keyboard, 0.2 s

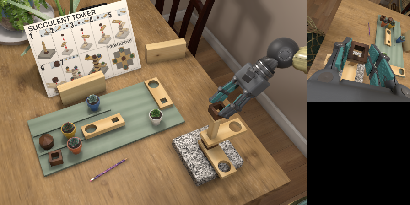R 224 828 659, -67 69 -29, -42 -2 91, 43. Camera 1123, 2 78 63, 100 -2 0

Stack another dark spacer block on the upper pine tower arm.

> d3 f14 w2 l1 x10
